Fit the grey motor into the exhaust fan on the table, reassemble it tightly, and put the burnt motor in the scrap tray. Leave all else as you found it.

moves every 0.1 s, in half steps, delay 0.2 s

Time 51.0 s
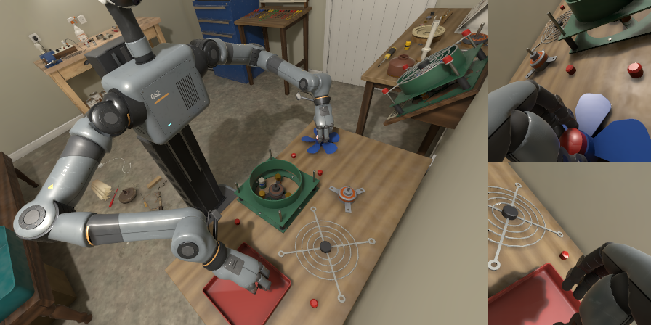C546 R473659296500600500592500460040t517519623i526575625m506575625r487540567e362595315 L549673435500600500498500600029t517475623i526430625m506429625r486457556e491608522

Lt501502500i500498500m500498500
Lt500508500i501494500m500494500r500501503
Lt500509500i501493500m500494500r500502506
Lt499506500i500496500m500496500r500503506
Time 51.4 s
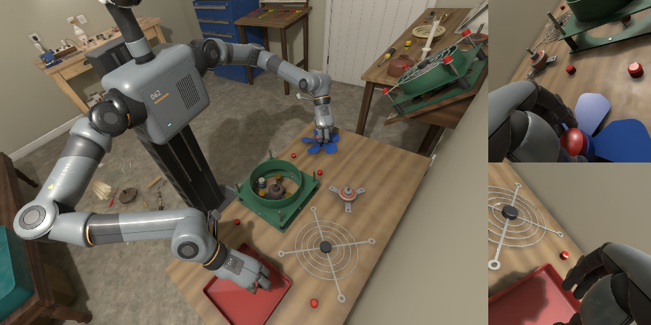C546 R473659296500600500592500460040t517519623i526575625m506575625r487540567e362595315 L549673435500600500498500600036t517479623i526426625m506425625r486457557e491608522

Lr500502506
Lt500501500r500501505
hold
L500498500
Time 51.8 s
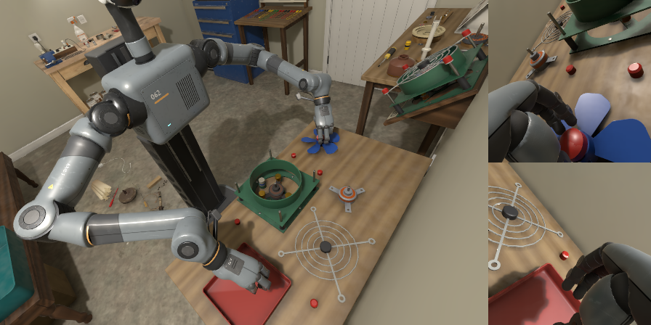C546 R473659296500600500592500460040t517519623i526575625m506575625r487540567e362595315 L549673435500600500498500600046t517485623i526422625m506421625r487460565e491608522

L500496500
L500490500
L498476499
L495458496
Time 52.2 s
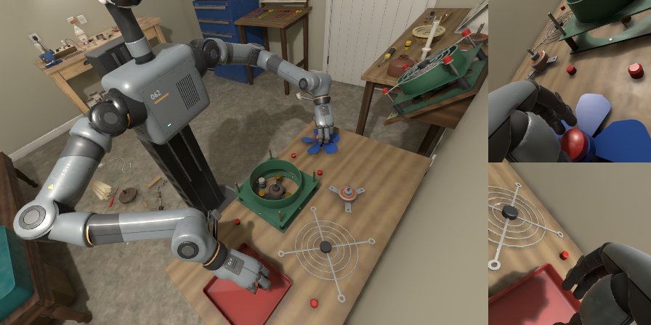C546 R473659296500600500592500460040t517519623i526575625m506575625r487540567e362595315 L549672435500600500498500600047t517485624i526422625m506421625r487460566e491608522

L487446488500498500500
L476446474500494500500t500504500i500496500m500496500
L464458458500486500500t500509500i501491500m500491500
L452470444500478500500t500514500i501486500m500486500
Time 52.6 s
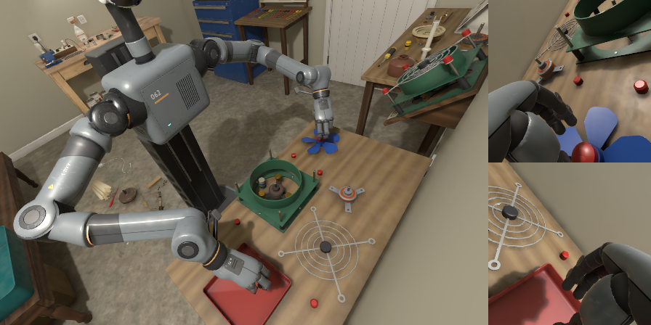C546 R473659296500600500592500460040t517519623i526575625m506575625r487540567e362595315 L547661432500600500496500600048t517486624i526421625m506421625r487460566e492603524

L442474433500474500500t500517500i502484500m500484500
L438472428498474499500t500518499i501487500m500483500
L435470425498472499500t500514498i501490499m500486499
L436472427500472500500i501492498
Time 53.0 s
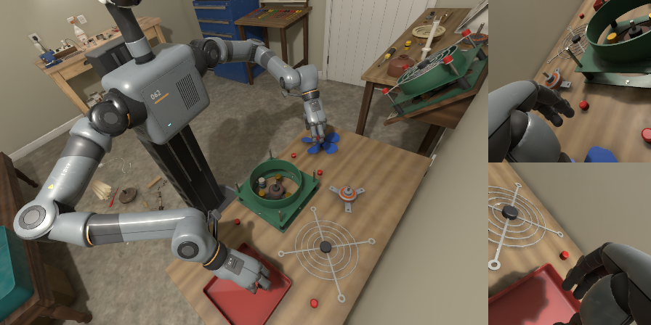C546 R473659296500600500592500460040t517519623i526575625m506575625r487540567e362595315 L534654418501600500478500597087t517505624i528402625m506402625r487460566e492605523

L437474430500472500500m500496500
L439474430498472499500
L438474428498474499500i500499500
L436478425499476502500
